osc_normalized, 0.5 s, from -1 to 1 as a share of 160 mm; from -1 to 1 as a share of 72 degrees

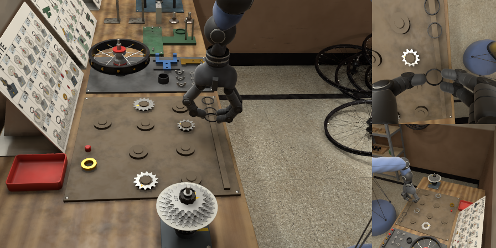R 448 -632 69, 0 0 -100, -63 78 1, 28, tips 0 -27 158, 15 24 160, -15 24 160. Base. Camera 1137 -88 728, -58 -53 -62, -70 71 4

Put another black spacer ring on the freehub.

[0.419, 0.267, 0.162, -0.004, 0.003, -0.217, 0.83, 0.000, 0.000, 0.000, 0.000, 0.000, 0.000, 0.000, 0.000, 0.000, -0.001, -0.001, -0.001]
